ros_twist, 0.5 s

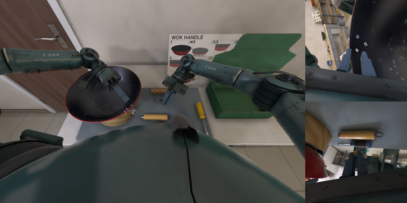R 412 20 915, -63 35 -69, -4 -91 -42, 7. L 338 178 997, -40 -75 -53, 40 38 -84, 24. Base. Head 12 55. Camera 100 15 1363, 56 12 -82, 21 -98 0

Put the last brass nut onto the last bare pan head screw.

right_twist: {linear: {x: -0.084, y: 0.024, z: 0.067}, angular: {x: 0.28, y: 1.04, z: -0.70}}
right_gripper: {position: 0.000}
left_twist: {linear: {x: 0.000, y: 0.000, z: 0.000}, angular: {x: 0.00, y: 0.00, z: 0.00}}
left_gripper: {position: 0.024}
cmd_vel: {linear: {x: 0.000, y: 0.000}, angular: {z: 0.000}}
head: {pan: 0.00, tilt: 0.00}
